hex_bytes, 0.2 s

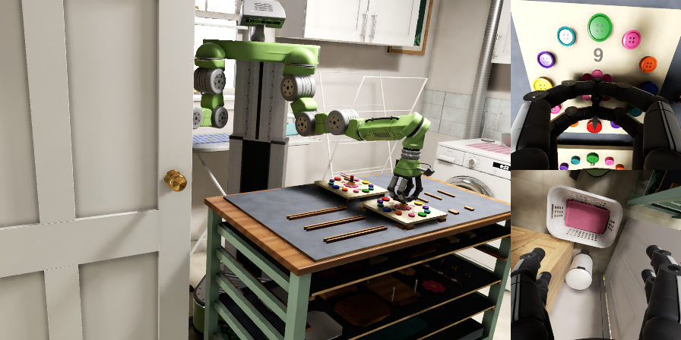R -428 442 1574, 0 100 0, 72 0 -69, 126, tips 18 -74 147, 18 74 147, -18 74 147, -18 -74 147. L 526 464 1361, 0 100 -1, -85 0 -53, 0, tips 18 8 130, 18 -7 131, -18 -8 131, -18 9 131. Base. Camera 522, 2 27 96, 100 -6 0

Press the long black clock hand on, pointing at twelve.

8017F78008008008000008008008008008008008008008008008008007F580C84B800800800FFF800800800800800800800800800800800800800800800
